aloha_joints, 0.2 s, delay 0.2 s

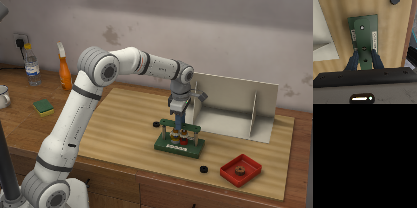R joints -32 30 90 0 60 -116, 545 304 127, -1 1 -100, -53 -85 0, 32. Torso joints 518. Base. Camera 230 -961 1077, 15 82 -55, 98 -19 -2
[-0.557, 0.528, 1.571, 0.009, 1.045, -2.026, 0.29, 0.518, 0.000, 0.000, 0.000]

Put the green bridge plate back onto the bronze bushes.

[-0.558, 0.534, 1.589, 0.004, 1.013, -2.023, 0.24, 0.518, 0.000, 0.000, 0.000]
